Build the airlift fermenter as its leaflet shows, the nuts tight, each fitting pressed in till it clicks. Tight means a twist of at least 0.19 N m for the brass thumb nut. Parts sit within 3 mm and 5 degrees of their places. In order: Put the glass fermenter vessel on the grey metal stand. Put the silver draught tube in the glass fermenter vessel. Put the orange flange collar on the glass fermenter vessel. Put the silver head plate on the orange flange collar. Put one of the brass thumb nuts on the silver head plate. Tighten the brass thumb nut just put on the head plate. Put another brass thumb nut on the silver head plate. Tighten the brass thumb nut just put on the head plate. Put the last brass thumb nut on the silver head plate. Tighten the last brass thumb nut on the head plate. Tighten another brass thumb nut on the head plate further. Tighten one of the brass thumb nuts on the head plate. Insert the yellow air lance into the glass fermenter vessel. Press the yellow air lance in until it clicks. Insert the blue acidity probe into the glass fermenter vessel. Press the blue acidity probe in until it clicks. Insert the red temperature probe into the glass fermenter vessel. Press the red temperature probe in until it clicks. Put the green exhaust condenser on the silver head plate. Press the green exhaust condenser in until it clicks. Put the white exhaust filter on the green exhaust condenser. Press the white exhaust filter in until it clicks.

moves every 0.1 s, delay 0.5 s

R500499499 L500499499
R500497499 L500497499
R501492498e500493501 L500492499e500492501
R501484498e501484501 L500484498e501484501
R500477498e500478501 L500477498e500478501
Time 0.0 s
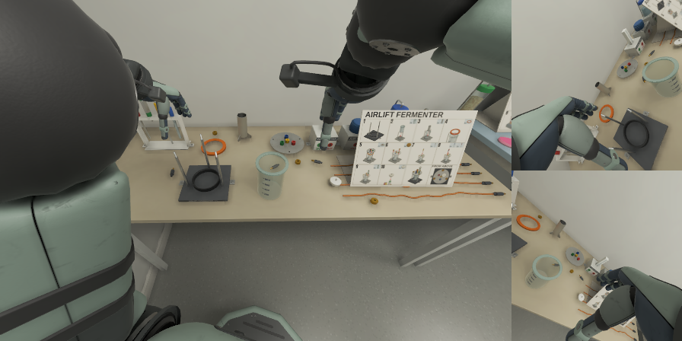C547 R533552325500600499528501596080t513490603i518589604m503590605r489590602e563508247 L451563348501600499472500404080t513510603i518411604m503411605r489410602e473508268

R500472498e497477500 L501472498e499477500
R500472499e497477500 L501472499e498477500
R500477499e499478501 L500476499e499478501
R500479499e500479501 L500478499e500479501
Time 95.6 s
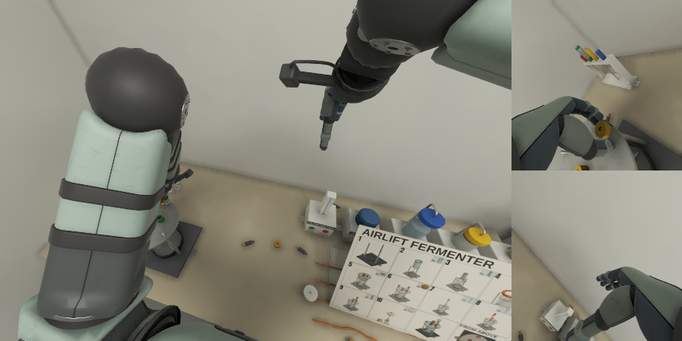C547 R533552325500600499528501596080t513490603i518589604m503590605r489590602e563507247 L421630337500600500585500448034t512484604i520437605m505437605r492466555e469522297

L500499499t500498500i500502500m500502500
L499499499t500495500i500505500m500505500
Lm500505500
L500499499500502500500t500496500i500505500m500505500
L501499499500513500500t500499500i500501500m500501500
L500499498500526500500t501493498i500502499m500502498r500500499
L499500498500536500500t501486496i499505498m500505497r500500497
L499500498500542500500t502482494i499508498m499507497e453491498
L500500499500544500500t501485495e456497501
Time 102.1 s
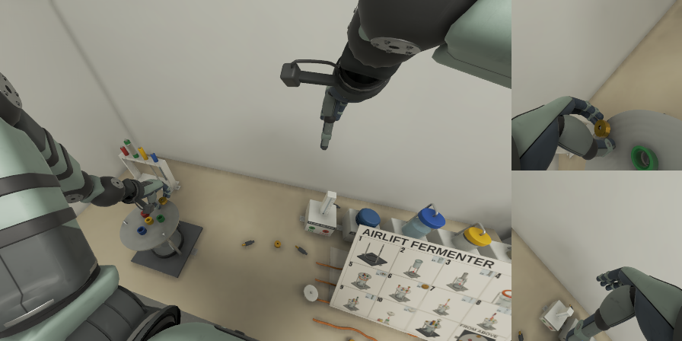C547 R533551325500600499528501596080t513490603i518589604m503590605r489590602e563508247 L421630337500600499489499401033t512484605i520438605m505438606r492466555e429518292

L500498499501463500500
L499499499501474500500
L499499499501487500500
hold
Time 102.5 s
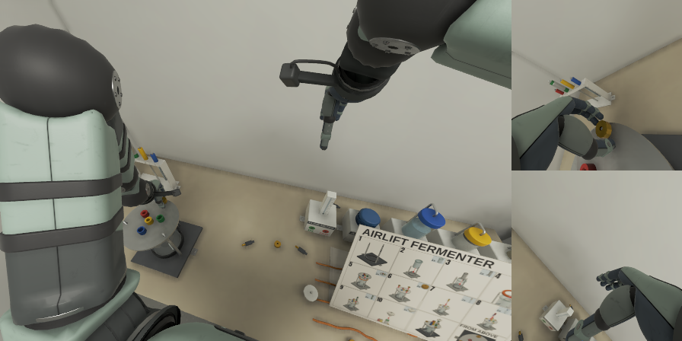C547 R533551325500600499528501596080t513490603i518589604m503590605r489590602e563508247 L421630337500600500548500412033t512484605i520438605m505438606r492466555e455519297

hold
Lt500499500m500501500
Lt500496500i500503500m500505500
Lt500495500i500504500m500506500
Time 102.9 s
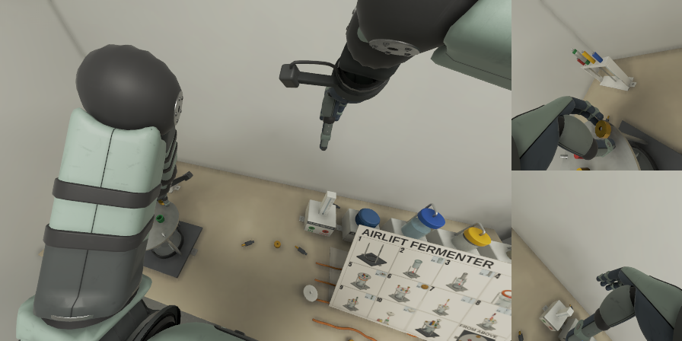C547 R533552325500600499528501596080t513490603i518589604m503590605r489590602e563508247 L420630337500600500583500445033t512484605i520438605m505438606r492466555e468522297

L500499500t500495500i500504500
Lt500496500i500504500
Lt500495499i500502500m500503499
Lt501488497i500504499m500506498r500500498
Lt502482494i499507498m500508496
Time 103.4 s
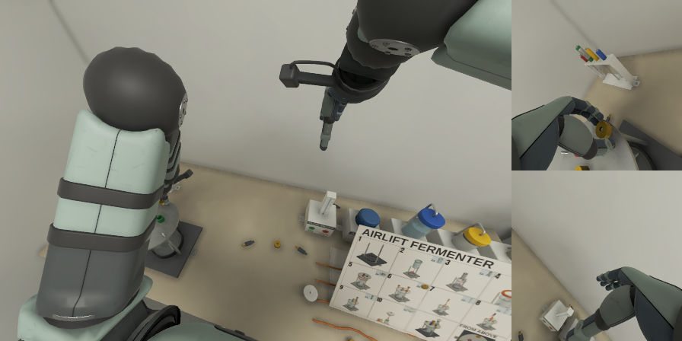C547 R533552325500600499528501596080t513490603i518589604m503590605r489590602e563508247 L420630337500600501585501448031t513482605i520438605m505439606r492466555e468522297

Lt502482494m499508496r500500498
L499499499500509500500t502481494i499507498m499510496r500500498
L499499499500521500500r500500498
L499499499500533500500r500500498
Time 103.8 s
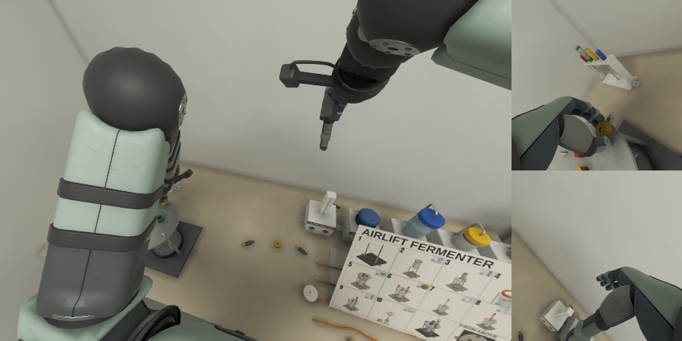C547 R533552325500600499528501596080t513490603i518589604m503590605r489590602e563508247 L420630337500600501585500448022t512479605i520443605m505444605r492466555e468522297

L499500499500540500500t499484495i499505499m500508498r500500498e460491498
L499500499500543500500t498486496i500504499m500507498r500500498e461497501
L500500499500544500500t498488496i500503499m500505498r500500498e462503505
L500500500500545500500t497491498i500502500m500504499r500499498e452504503
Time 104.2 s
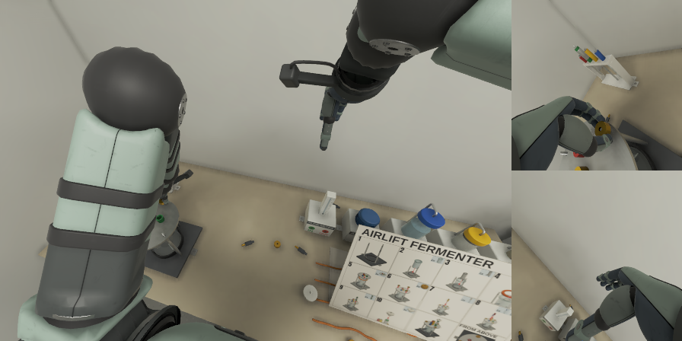C547 R533552325500600499528501596080t513490603i518589604m503590605r489590602e562508247 L420630337500600500580500441018t513476604i519446604m505446604r492466552e464521297

L500500499500548500500t497494498i500501500m501503499r500499498
L500500499500552499500t497495499i499500500
L500500499500555499500t497496499i500499500m501502499r500499500
L500500499500556500500t497497499r500500501
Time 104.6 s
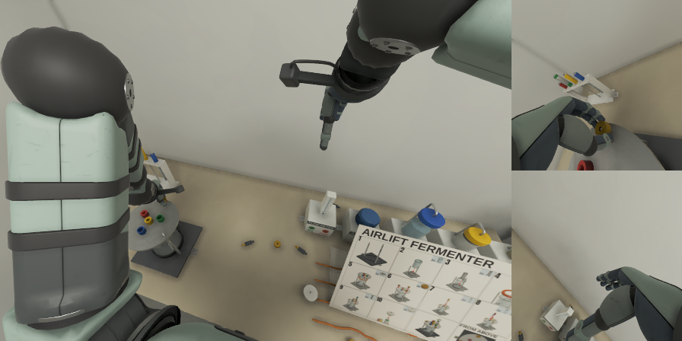C547 R533551325500600499528501596080t513490603i518589604m503590605r489590602e563508247 L421630337500600500543500410018t515476604i519446605m505446605r492466550e453519297

L501500499500556500500t497496499r500500502
L501500499500556500500t497492498i500503499m499504499r500500501
L501500498500556500500t498487496i499505498m499506498
L501499498499556500500t499484495i499506498m499508497r500499499
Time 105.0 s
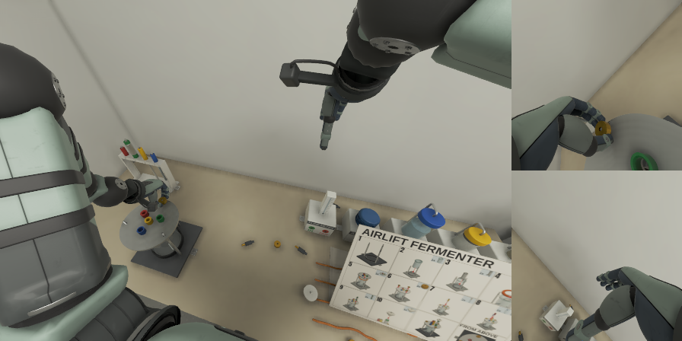C547 R533551325500600499528501596080t513490603i518589604m503590605r489590602e563508247 L421630337500600500477500403019t514477604i520445605m505446605r492465548e431520296

L501499498499556500500t499484495r500499498
L501499498500556500500t500483495i499506499m500509497
L501499498500556501500t500482495i499507499m500510497
L501500498500556501500i499507498e512518517
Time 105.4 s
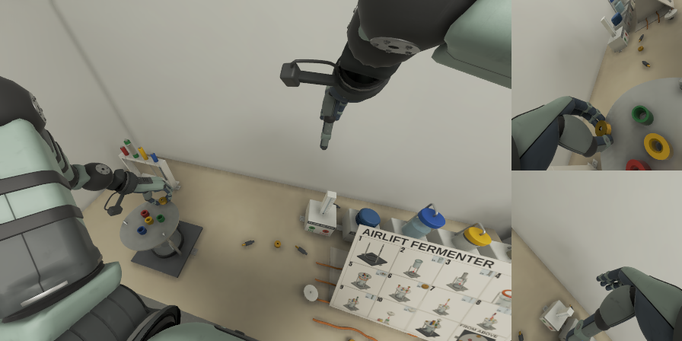C547 R533551325500600499528501596080t513490603i518589604m503590605r489590602e563508247 L421630337500600500415500448020t513478604i520445605m506445605r492465549e420528299

L501500498499555501500t499485495i499506498m500508497
L501499498500554500500t499489497i500503499m500506498e534509517
L501500498500555500500t499492498i500501500m500504499e552506517
L500500498500555500500t499494499i500501500m500503499e569507515
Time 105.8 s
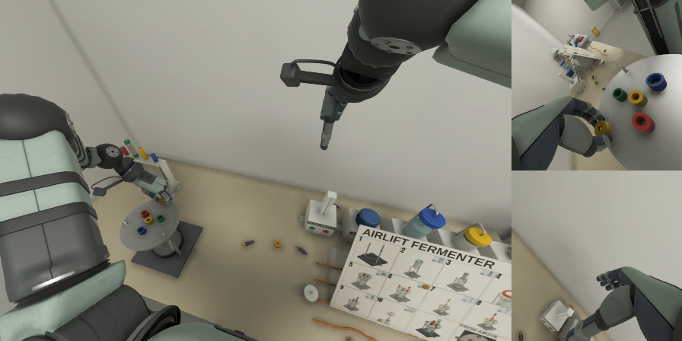C547 R533551325500600499528501596080t513490603i518589604m503590605r489590602e563507247 L421630337501600500406500535018t512476604i520445605m505445605r492464547e421540308

L500499498500549501500t499496499i500499500
L501499498500541501500t499497499m501502499r500501501
L501499499500527500500t500498500m500501500r500500501
L500499499500512500500t500499500i500501500m499500500r500499500
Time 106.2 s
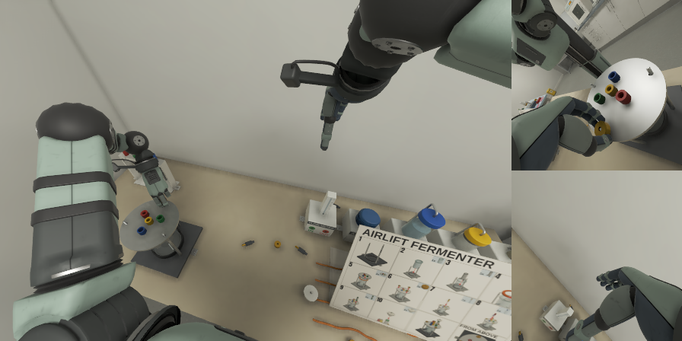C547 R533551325500600499528501596080t513490603i518589604m503590605r489590602e563507247 L421630337500600500451500587018t512476604i520446605m505446605r492464547e429544313

L499499498500503500500t499500500i500501500m499500500r500499499
Lt499500500i500499500m500499500
Lt500501500
Li500498500m500498500
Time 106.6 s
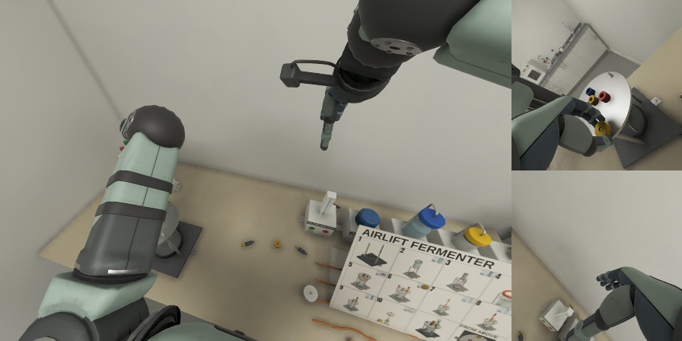C547 R533552325500600499528501596080t513490603i518589604m503590605r489590602e562507247 L420630337499600500523500597020t512478604i520444605m505445605r492464548e462551317

Lt500505499i500495500m500494499r500501501
Li500495500r500501504
Lt500504500m501496500r500501504
L501499499t501501500r500501505
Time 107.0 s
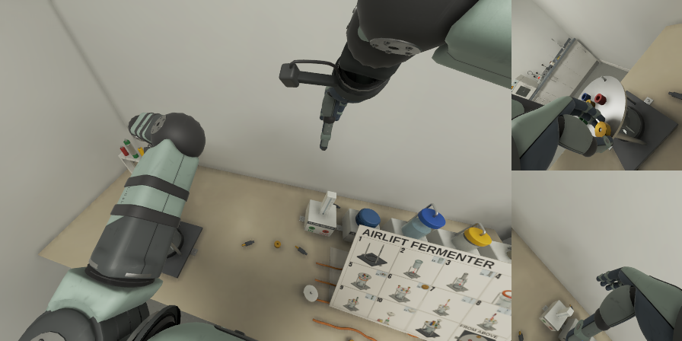C547 R533551325500600499528501596080t513490603i518589604m503590605r489590602e563507247 L420630337499600500529500596022t512479605i520445605m504444606r492463547e464551317

L501500499500492500500r500501504
L501500498500479500500r500501503
L499500498501464500500r500501502
L499499498501453500500
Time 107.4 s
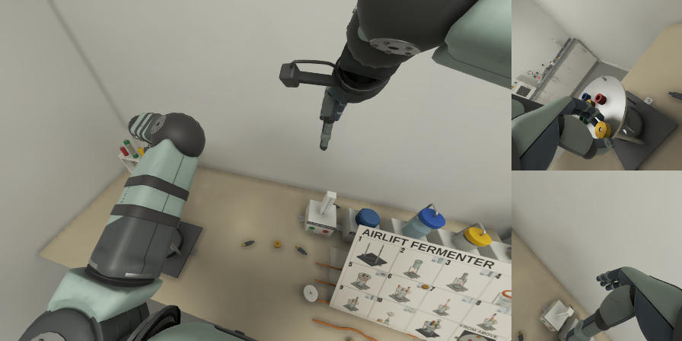C547 R533551325500600499528501596080t513490603i518589604m503590605r489590602e563507247 L420630337499600500529501596032t512483604i520439605m505439605r492464549e464551317

L500499498501447499500
L501499498500445499500r500500501
L502499497500444500500e447488475
L502498498500445500500
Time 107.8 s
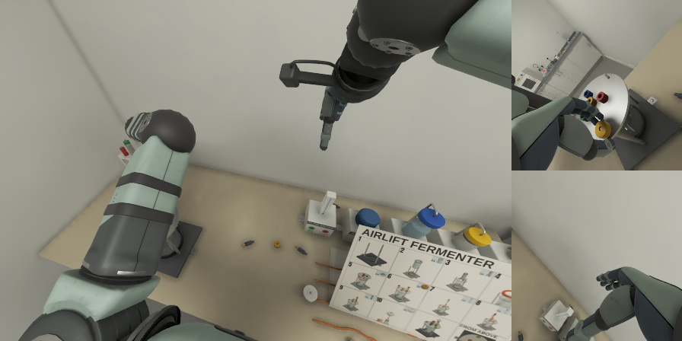C547 R533552325500600499528501596080t513490603i518589604m503590605r489590602e562507247 L420631337499600499509501600033t512484604i520438605m505438605r492466554e449547317

L502498498500445500500
L501499499500445500500
L500500499500445500500
L500499499500445500500
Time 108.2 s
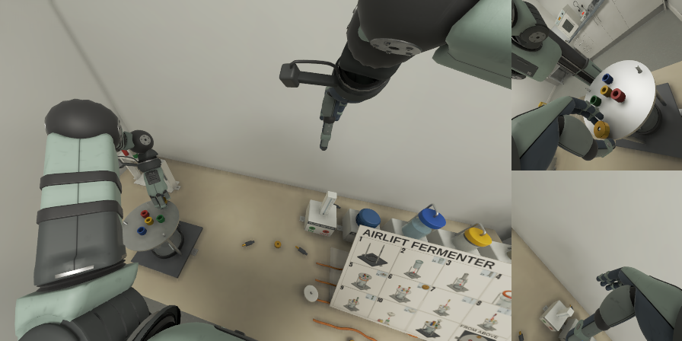C547 R533551325500600499528501596080t513490603i518589604m503590605r489590602e563507247 L421631337500600500447500585033t513484604i520438605m506438605r492466555e428542311

L500499499501445500500
L501499499501445501500
L501499499500446501500e512480487
L500498500500446500500e523481496
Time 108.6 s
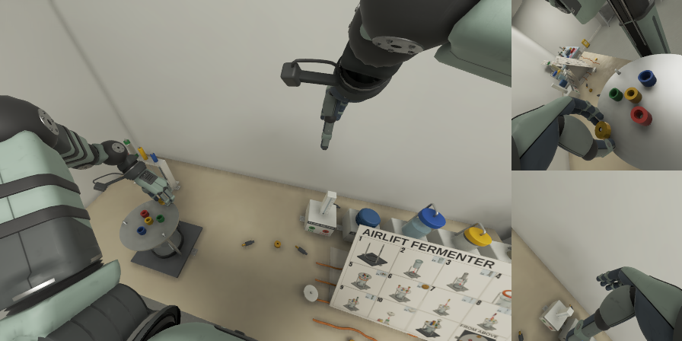C547 R533551325500600499528501596080t513490603i518589604m503590605r489590602e563507247 L421630337500600499402500520033t513484604i520438605m506438605r492466556e414535300

L499498500501445500500e538484507
L500499500501445500500
L501499500501448500500
L501498500501454500500
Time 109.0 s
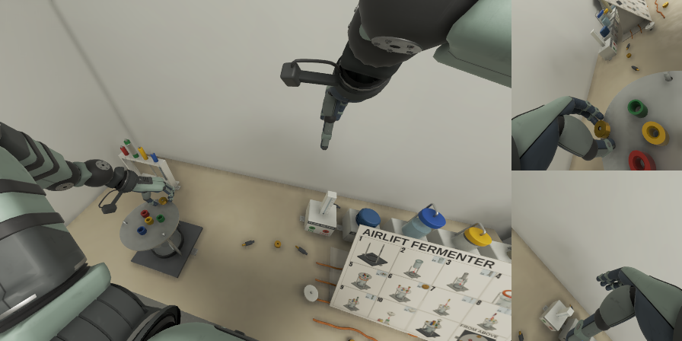C547 R533551325500600499528501596080t513490603i518589604m503590605r489590602e563508247 L421630337501600499417500444033t513484604i520438605m506438605r492466556e413526290

L500498500501458500500
L500498500500459500500
L501499499500459500500
L501499499501460500500e546510505
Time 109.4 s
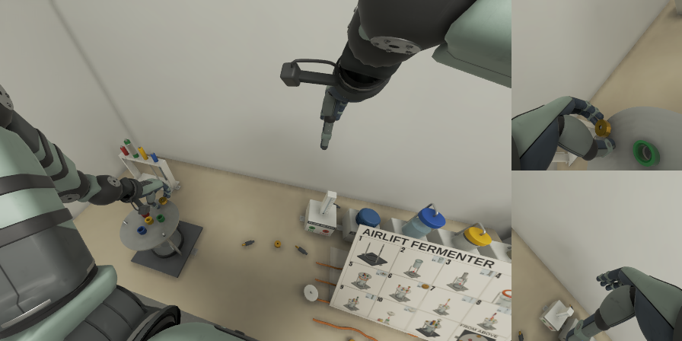C547 R533551325500600499528501596080t513490603i518589604m503590605r489590602e563508247 L421630337501600499481499402033t513484604i520438605m506438605r492466556e426519291

L500499499501462500500e527507502
L499498499501468500500
L499499499501481500500
hold
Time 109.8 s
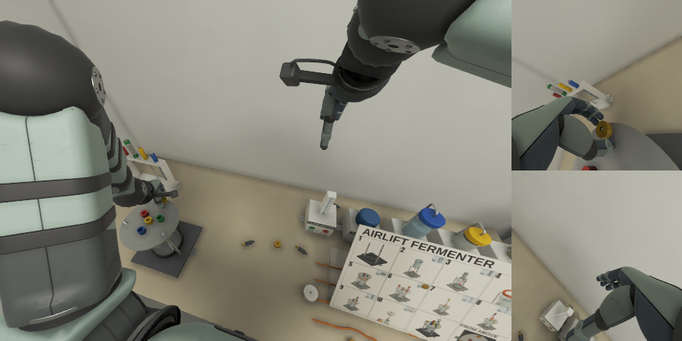C547 R533551325500600499528501596080t513490603i518589604m503590605r489590602e563507247 L420630337500600500542499409033t513484604i520438605m506438605r492466556e451518296

hold
Lm500501500
Lt500496500i500503500m500504500
Li500504500m500505500
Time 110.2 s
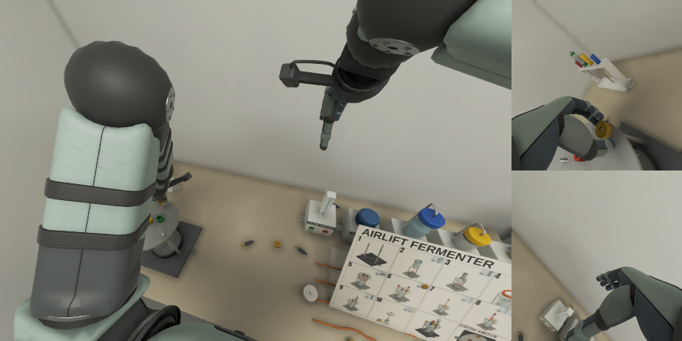C547 R533552325500600499528501596080t513490603i518589604m503590605r489590602e562507247 L420630337500600500582500443033t513484604i520438605m506438605r492466556e466522297

Lt500496500m500505500
Lt500496500i500504500
Lt500499500i500499500m500501500
Lt500495499i500501500m500502499r500500499
Lt501488497i499504499m500505498r500500497
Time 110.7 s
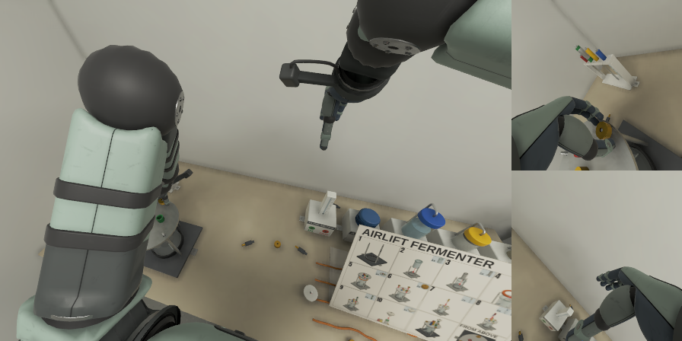C547 R533551325500600499528501596080t513490603i518589604m503590605r489590602e563507247 L420630337500600501585500448029t513482604i520440605m505440605r492466556e467522297

Lt502482495i499508498m499508497
Lt502485496i499505499m499506498
Lt502485495i499505498m500506497r500500498
L499499500500510500500t502485495r500500498
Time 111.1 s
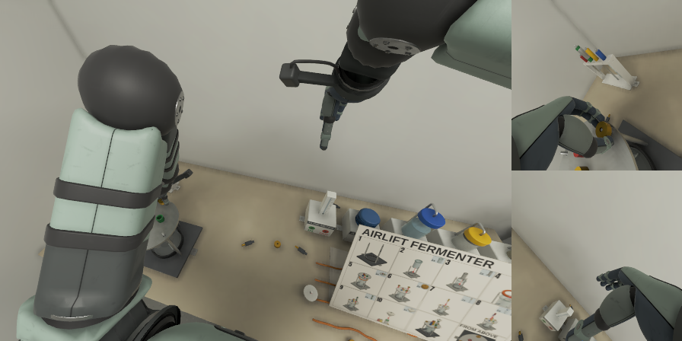C547 R533551325500600499528501596080t513490603i518589604m503590605r489590602e563507247 L420630337500600501585500448024t513480604i520442605m505444605r492466556e467522297

L499499500500523500500t502482494i499508498m500509497r500500498
L499499500500534500500r500500498e471491499
L500499500500540500500r500500498e464493499
L500500500500543500500t500483495m500507498r500500498e460497501
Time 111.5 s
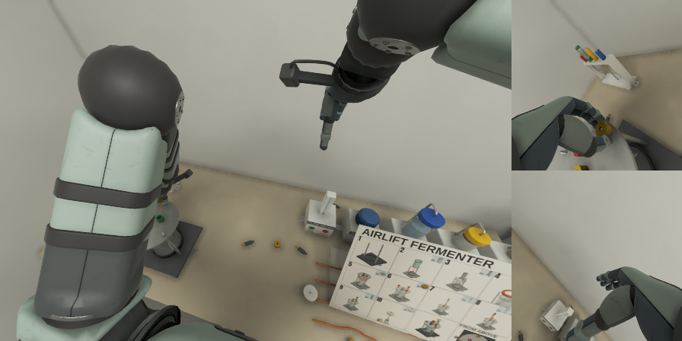C547 R533551325500600499528501596080t513490603i518589604m503590605r489590602e562508247 L420630337500600501585500448018t513477604i519445604m505446604r492466553e467522297

L500500499500544500500t500485496i500506499m500506498r500499498e457502504
L500499499500545500500t499487496i500505499m500505498e450503501
L501500499500548500500t499490498i500503500m500503499
L501500499500553500500t498493498i500502499m500502499r500499499
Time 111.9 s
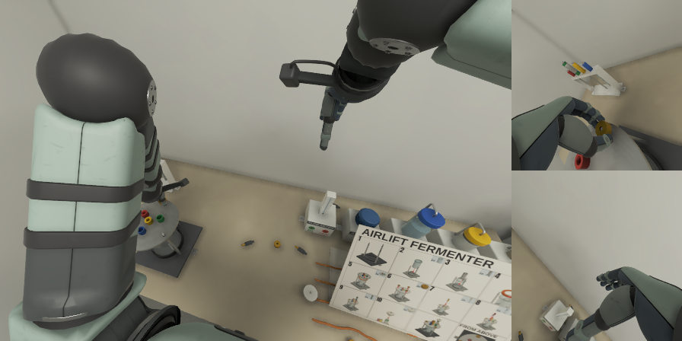C547 R533552325500600499528501596080t513490603i518589604m503590605r489590602e563508247 L420630337500600500562500421018t514477604i519446604m505447604r492466550e460520297

L501500499500556500500t498495499i500501500m500501500
L501500499500556500500t498497499i500500499m500501500r500499500
L501500498500556500500t499496499i500501500r500500501
L502500498500556500500t499495499m500502499
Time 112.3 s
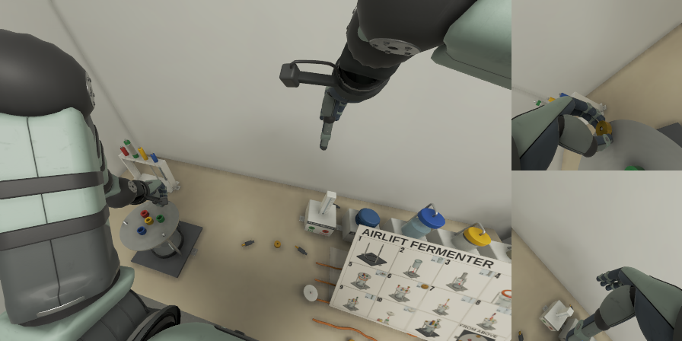C547 R533552325500600499528501596080t513490603i518589604m503590605r489590602e563508247 L420630337501600499495499400018t513477604i520445605m505447605r492465548e436520296

L502500498500556500500t500491498i499505499m500504498
L501500497500555500500t500486496i499507498m500506498
L501500497500555500500r500500499
L501500497500555500500
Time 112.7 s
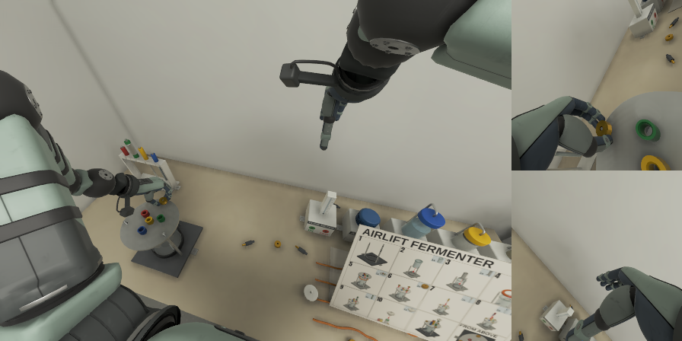C547 R533551325500600499528501596080t513490603i518589604m503590605r489590602e563508247 L421630338500600500432500427019t512477604i520444605m505446605r492464547e424524296

L500500497499555501500t502489497
L500500497499555501500t502490498i499505499e513519517
L500500497500554501500t502491498m500505499
L500499497500554501500t501492498i499504499m500504499e537507517
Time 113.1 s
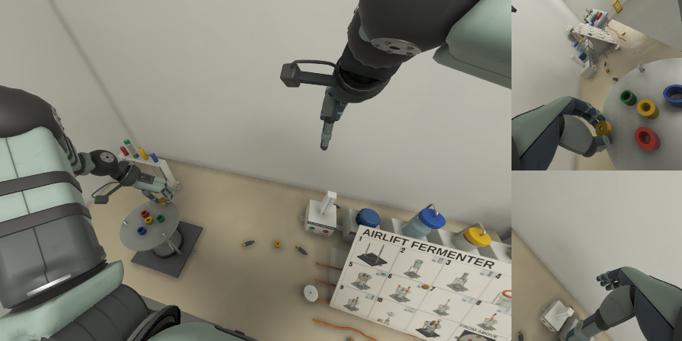C547 R533551325500600499528501596080t513490603i518589604m503590605r489590602e563508247 L421630337500600500400500508018t511476604i520445605m505447605r492464548e419536304

L499500498499555501500t501494499i500503499m500503499e554505516
L500500498499555501500t501496499i500502499m500502499
L500499498500549501500t501497500i500502500r500500501e576512510
L500499499500540500500i500501500m500501500r500500502
